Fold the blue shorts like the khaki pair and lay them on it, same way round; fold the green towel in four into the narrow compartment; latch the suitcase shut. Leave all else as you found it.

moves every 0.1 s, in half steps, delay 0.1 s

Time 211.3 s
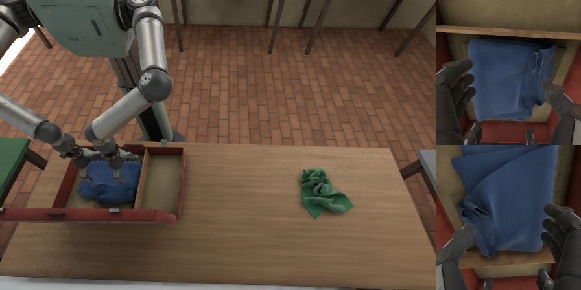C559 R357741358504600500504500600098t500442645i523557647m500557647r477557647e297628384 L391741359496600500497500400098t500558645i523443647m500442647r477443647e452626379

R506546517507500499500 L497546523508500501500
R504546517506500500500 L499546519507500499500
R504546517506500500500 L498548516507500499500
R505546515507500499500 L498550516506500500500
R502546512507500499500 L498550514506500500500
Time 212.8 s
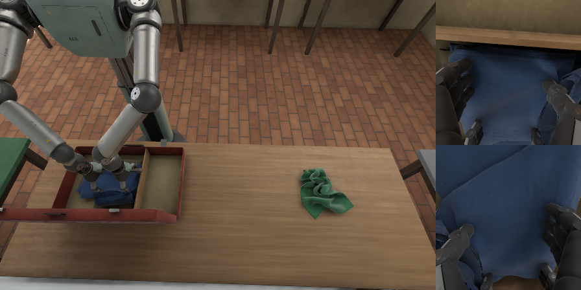C559 R358761352505600509504491600100t500440645i523558647m500558647r477558647e310642386 L390761354496600509497509400100t500559645i523442647m500442647r477442647e440641381

R497500475498500499500 L500500474498500499500t500502499
R497500475498500499500 L497500475
R497500475497500501500 L497500475497500501500
R497500475 L499500476
R500500478497500501500 L501500477496500498500
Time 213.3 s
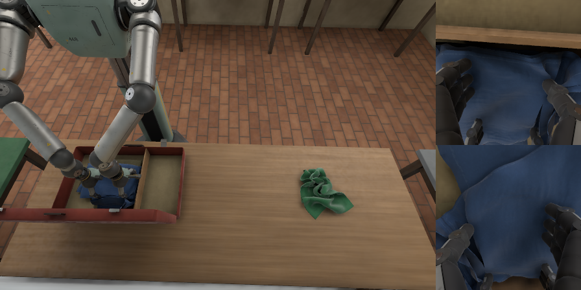C559 R358761344505600507504493600100t500440645i523558647m500558647r477558647e317643386 L390762346496600507497507400100t500559645i523442647m500442647r477442647e435641381

R499502480 L498500478496500498500t500503500
R498502480496500498500 L498502478
R496502479 L498502478497500501500
R498502478 L499500476496500500500
R500502478497500501500 L501502477
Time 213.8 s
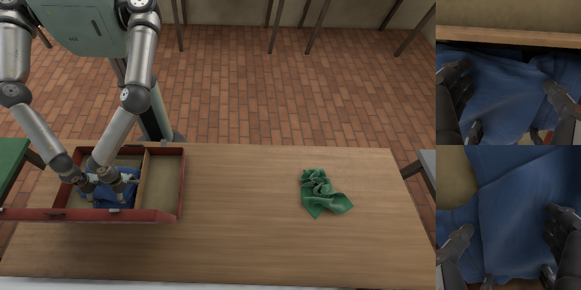C559 R358762337505600505504495600100t500440645i523558647m500558647r477558647e324646387 L389762339496600505496505400100t500559645i523442647m500442647r477442647e430643381

R499498480496500500500 L502500479
R498488488 L499490487497500501500t500504499
R499476497 L497478497
R497470501 L500472500
R498468504 L501468503
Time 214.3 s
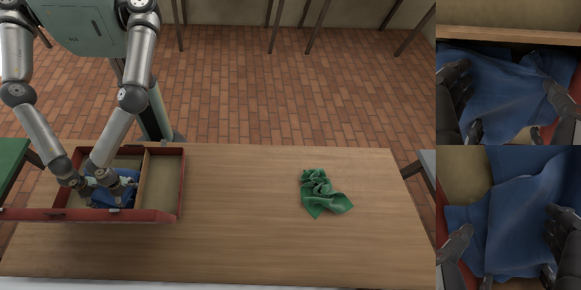C559 R358759334505600503503497600100t500440645i523558647m500558647r477558647e324644387 L389759336496600504496503400101t500560645i523442647m500442647r477442647e429641381

R498458510497500501500 L501456509498500499500
R500446517 L500444515t500501500e532456491
R499440519496500500500 L501438520496500500500t500498501e535452488
R500440522496500500500 L502440522496500500500
R501440520496500500500e464454492 L500440522496500500500
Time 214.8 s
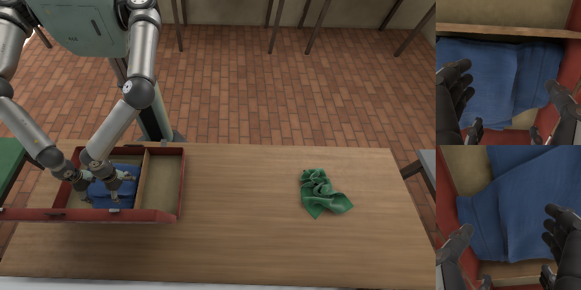C559 R358747336504600500504499600100t500440645i523558647m500558647r477558647e314635383 L389747338496600501496501400102t500562645i523442647m500442647r477442647e437632378

R498438521496500500500 L501436520496500500500
R485436537494500500500 L507434531494500500500t500499500
R474432554492500499500 L511432543492500499500
R468430563491500501500 L512430550491500501500
R469432561491500501500 L511434548493500501500
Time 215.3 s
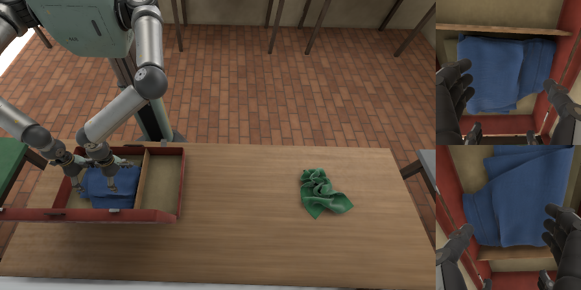C559 R353728347504600493504507600100t500440645i523558647m500558647r477558647e293619383 L391728347496600493496493400100t500560645i523442647m500442647r477442647e453618379

R482458540 L508460529496500500500
L504486510
hold
hold
hold
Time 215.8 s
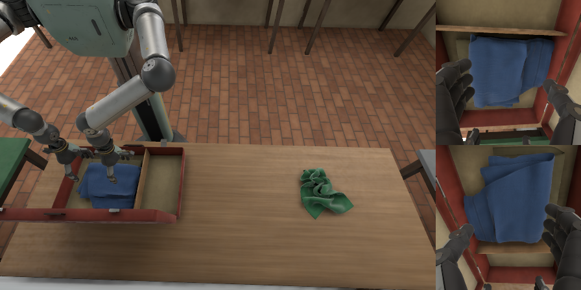C559 R351723352504599491504509600100t500440645i523558647m500558647r477558647e288616385 L393723351495600491497491400100t500560645i523442647m500442647r477442647e457615380

hold
L498496506
R498496506
R498498504
hold
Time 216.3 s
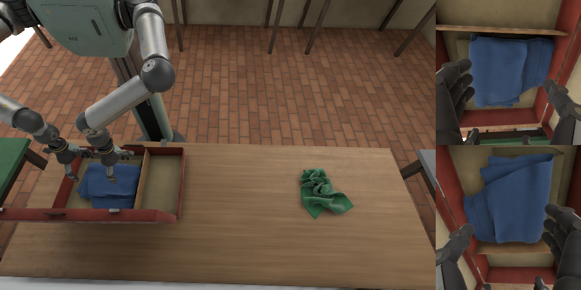C559 R351723352504600491504509600100t500440645i523558647m500558647r477558647e288616385 L392723351495600491496491400100t500560645i523442647m500442647r477442647e457615380

hold
hold
R502524501502500501500 L496526505503500499500
R504552500504500502500 L492552503
R505564498504500502500 L491566501505500498500e465538495
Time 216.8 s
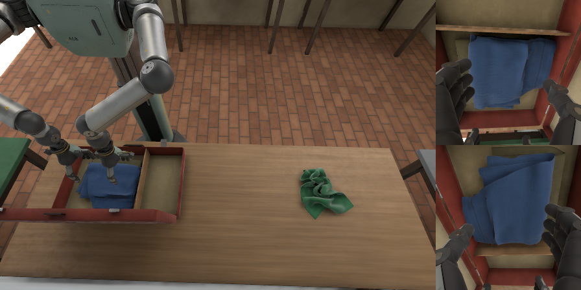C559 R351728352503600493504507600100t500440645i523558647m500558647r477558647e290620384 L392728351496600493496493400100t500560645i523442647m500442647r477442647e454619379

R504560495504500500500 L492564499505500498500e463536496
R503562497504500500500 L491562501504500500500e467540497
R505560498504500502500 L492560503503500499500
R506560500504500502500 L491562505503500499500
R505558498504500502500e540536501 L493562501503500497500
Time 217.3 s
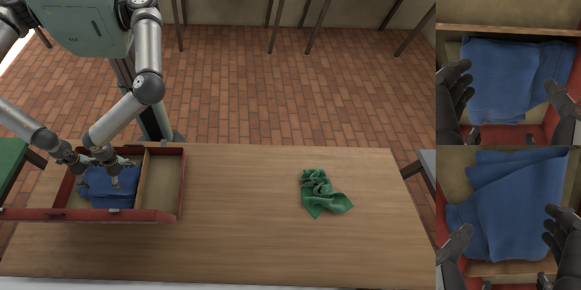C559 R352744351503600497504503600100t500440645i523558647m500558647r477558647e296629384 L389744351497600497496497400100t500560645i523442647m500442647r477442647e447627378

R503562497504500502500e544538503 L491564501505500498500
R503558497504500502500 L491558501
R502546501 L495546502
R502526501 L497528503500500500500
R501520503 L498520504
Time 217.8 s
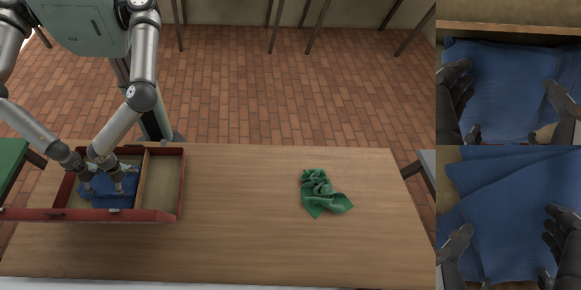C559 R353759349502600500503500600100t500440645i523558647m500558647r477558647e306640385 L387760350499600500496500400100t500560645i523442647m500442647r477442647e437639380

R498520504 L498518504
R498520504 L499520502
R500520504 L498520504
R501512507 L501512509
R500502511 L501502513m500501500
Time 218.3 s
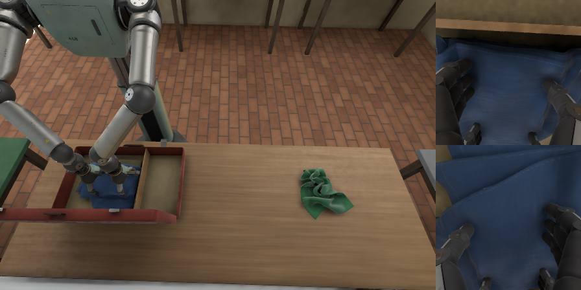C559 R353764350502600500503500600100t500440645i523558647m500558647r477558647e308643386 L387765351498600500496500400101t500560645i523442647m500441647r477442647e435642381

R500500517 L502500516
R501502520 L501502518
R501500520 L501502518m500500499r500499499
R501500520r500501500 L501500520
R501502520i500502499r500502499 L501500520r500498499
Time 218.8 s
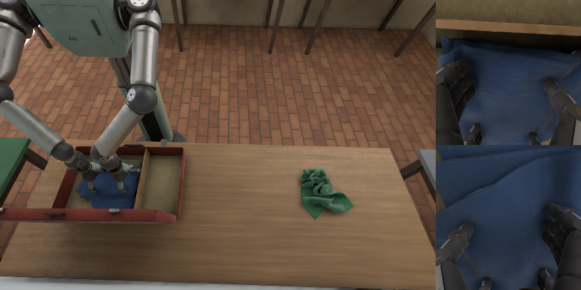C559 R353764353502600500503500600101t500440645i523557647m500558647r477557647e306643386 L387765354498600500496500400099t500560645i523443647m500443646r477443647e437642381

R501502520 L502500520m500498500
R501500520t500501500 L502502520i500498499
R499500519 L501502518r500497500
Rt500502500i500503500 L501500513
R499500508m500501499 L501500509
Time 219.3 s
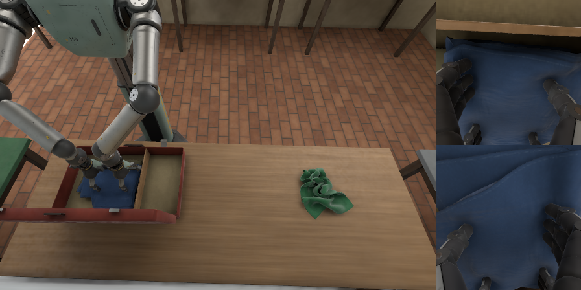C559 R353764356502600500504500600101t500439645i523558646m500558647r477559646e304643386 L387765358498600500496500400101t500561645i523442646m500442646r477442646e439642381

hold
Rt500502500 Lt500498500i500499500m500499500
Rm500501500r500500501
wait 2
Ri500501500
R500502506 Li500500501
R500502511 L502502512t500498500
R500500515 L501502518
R500500517 L501500520
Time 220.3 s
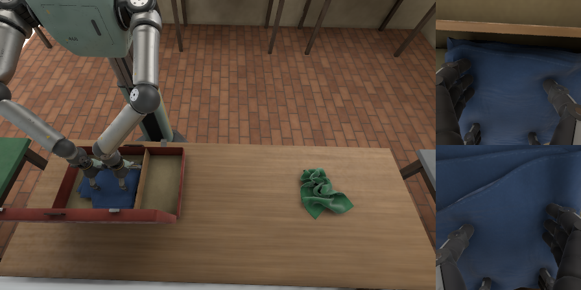C559 R354764357502600500504500600100t500440645i523559647m500558646r477558647e304643387 L387765358498600500496500400100t500560645i523442647m500442646r477442646e439642381

R500500517t500501501 L501500520m500498501r500497500
R499502519i500501500m500500501 L501502518
R499502519i500501500r500500499 L501502518
R500500517i500501500 L501502518
R500498517i500501500r500501499 L501500518i500499499r500499500
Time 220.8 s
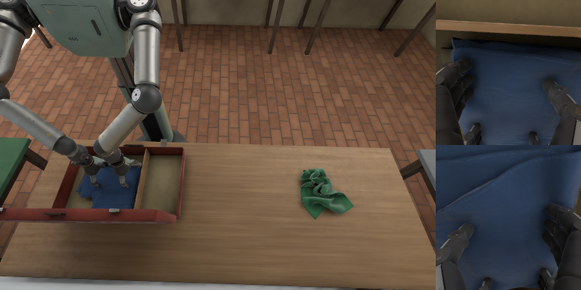C559 R354764361502600500504500600101t500440645i523558647m500558647r477557647e302643387 L387765362498600500496500400100t500559645i523442647m500441647r477441647e441642382

R499490513 L501492513m500500499
R499482508t500502500 L501482507t500500501
R500476504r500501500 L500476504
R499476502t500500499i500500499 L499474502r500501500
R499476502t500499500i500499500 L499474502t500501500
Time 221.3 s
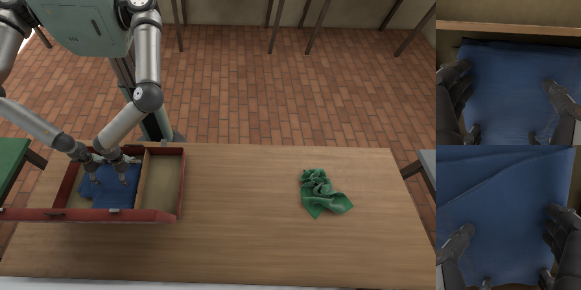C559 R354760362502600500504500600099t500441645i523559647m500558647r477558646e300640386 L387760363498600500496500400100t500559645i523442646m500441646r477440647e443640381

R499470502 L501470503
R497452503496500500500t500499500m500500499 L504452502496500500500
R491436505491500501500e473454493 L504436502491500501500e521456491
R491428507491500501500 L505426504491500501500
R491426507491500501500 L507426505492500499500
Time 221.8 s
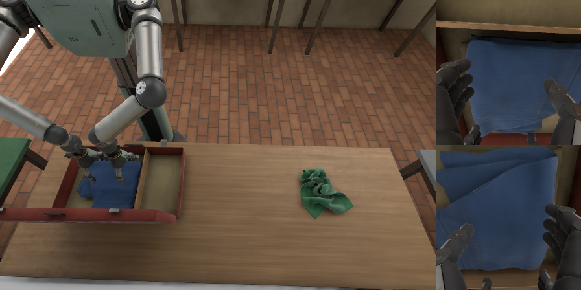C559 R352746363502600495504505600100t500440645i523558647m500558646r477559646e294631385 L388747363498600495496495400101t500560645i523442646m500441646r477441647e448630379

R491428507491500501500 L506426502491500501500
R491428507491500501500 L505426504491500501500
R491430507491500501500 L505428504492500499500
R491426505491500501500 L505426504491500501500
R490428504491500501500 L506428502491500501500e514452502
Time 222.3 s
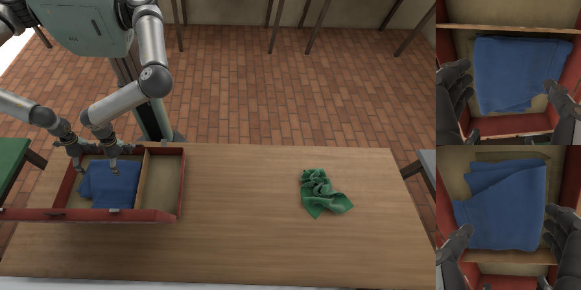C559 R350729364501599487504513599100t500440645i523558647m500558646r477559646e287621385 L390729364498599488496488401101t500560645i523442646m500441646r477441647e454621379

R491428507491500501500 L506426502491500501500
R491428507491500501500e483452506 L507428503492500499500e509474499
R491434507491500501500e485456505 L505434504492500499500e507460505
R496460505e494472504 L503460503
hold
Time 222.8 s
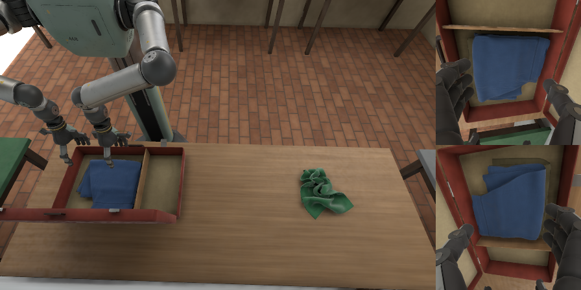C559 R347710365501598479504521598100t500440645i523558647m500558646r477559646e281608387 L391710364498598479496479402101t500560645i523442646m500441646r477441647e458607380

hold
hold
hold
L500498504
L500498504
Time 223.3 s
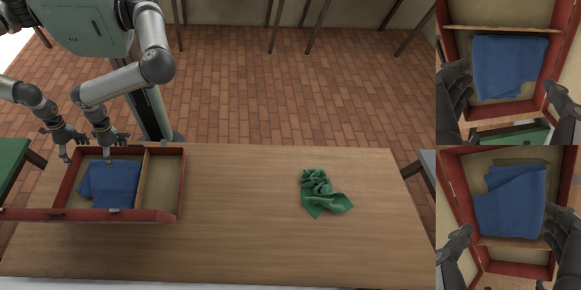C559 R347710365501598479504521598100t500440645i523558647m500558646r477559646e281608387 L391710364498598480496480402101t500560645i523442646m500441646r477441647e458607380

R499500502
R500500500 L500500500
hold
hold
hold
